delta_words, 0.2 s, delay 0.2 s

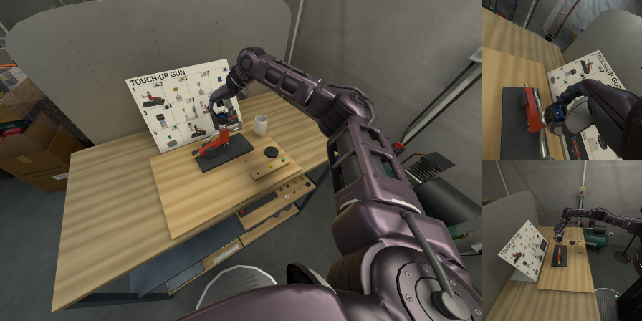R -67 334 475, 0 100 3, -97 -1 24, 35, tips 13 15 104, 20 62 105, 6 63 106, -8 35 47, -18 35 42. Base. Camera 1381, 0 77 64, 100 0 0

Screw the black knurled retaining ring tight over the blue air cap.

R down 6 tipaway 0 close 15t501513498i500495499m500493498r500501500l500500500 B500500500
